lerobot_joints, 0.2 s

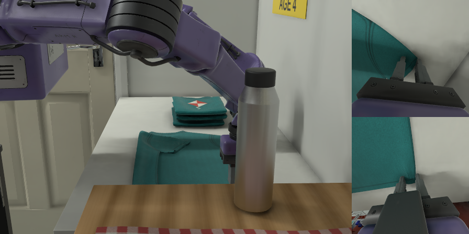R joints 94 35 56 87 -65 -70 -18, 529 -194 14, 0 0 -100, 100 -6 0, 28. L joints 96 -4 21 45 -9 -64 -54, 631 118 15, 1 0 -100, 100 -6 1, 28. Torso joints 775. Base. Camera 299 -948 425, 11 95 -30, 99 -12 0
{"right_j1.pos": 94.2, "right_j2.pos": 35.2, "right_j3.pos": 56.2, "right_j4.pos": 87.2, "right_j5.pos": -64.9, "right_j6.pos": -69.6, "right_j7.pos": -18.3, "right_grip.pos": 30, "left_j1.pos": 96.3, "left_j2.pos": -4.0, "left_j3.pos": 21.4, "left_j4.pos": 45.1, "left_j5.pos": -8.6, "left_j6.pos": -63.6, "left_j7.pos": -54.1, "left_grip.pos": 30, "t1.pos": 775.0, "forward.pos": 0.0, "left.pos": 0.0, "turn_left.pos": 0.0}

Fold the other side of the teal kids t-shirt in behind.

{"right_j1.pos": 94.1, "right_j2.pos": 35.3, "right_j3.pos": 55.9, "right_j4.pos": 87.7, "right_j5.pos": -65.4, "right_j6.pos": -69.1, "right_j7.pos": -17.9, "right_grip.pos": 27, "left_j1.pos": 96.6, "left_j2.pos": -3.8, "left_j3.pos": 21.3, "left_j4.pos": 46.2, "left_j5.pos": -8.9, "left_j6.pos": -62.7, "left_j7.pos": -54.1, "left_grip.pos": 26, "t1.pos": 774.5, "forward.pos": 0.0, "left.pos": 0.0, "turn_left.pos": 0.0}
